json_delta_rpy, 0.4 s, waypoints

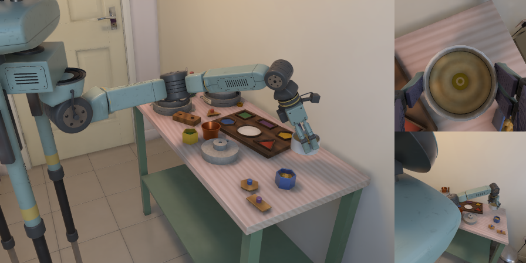R 948 -53 102, 46 -4 -89, -8 -100 0, 88. Base. Camera 471 -943 650, 12 87 -48, 99 -14 0

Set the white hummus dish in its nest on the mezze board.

{"arm": {"position": {"x": -71.6, "y": 132.3, "z": 1.5}, "rotation": {"roll": -0.1, "pitch": 0.3, "yaw": 2.2}, "grip": 0.65}}
